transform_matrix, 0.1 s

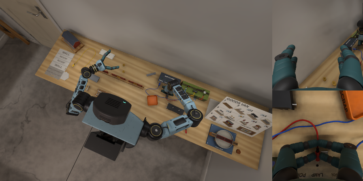R 453 -268 20, -5 0 -100, 0 100 0, 0, tips 19 -5 108, 19 6 108, -19 10 109, -19 -10 109. L 447 224 303, 80 -59 -7, -58 -74 -35, 112, tips 19 66 131, 19 -66 131, -19 -66 131, -19 66 131. Base. Camera 52 -125 1294, 23 9 -97, 39 -92 1
right matrix: -0.999 0.001 -0.049 0.453 0.001 1.000 -0.001 -0.268 0.049 -0.001 -0.999 0.020; gripper: 0.000; thumb: 0.019 -0.005 0.108; index: 0.019 0.006 0.108; middle: -0.019 0.010 0.109; ring: -0.019 -0.010 0.109
left matrix: -0.156 -0.578 0.801 0.447 -0.322 -0.737 -0.594 0.224 0.934 -0.351 -0.071 0.303; gripper: 0.112; thumb: 0.019 0.066 0.131; index: 0.019 -0.066 0.131; middle: -0.019 -0.066 0.131; ring: -0.019 0.066 0.131
base: 0.000 0.000 0.000

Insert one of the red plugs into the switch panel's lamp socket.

right matrix: -0.999 0.005 -0.036 0.455 0.005 1.000 0.001 -0.269 0.036 0.000 -0.999 0.020; thumb: 0.019 0.003 0.101; index: 0.019 -0.007 0.097; middle: -0.019 -0.004 0.097; ring: -0.019 0.004 0.097
left matrix: -0.156 -0.578 0.801 0.447 -0.323 -0.737 -0.594 0.224 0.934 -0.351 -0.071 0.303
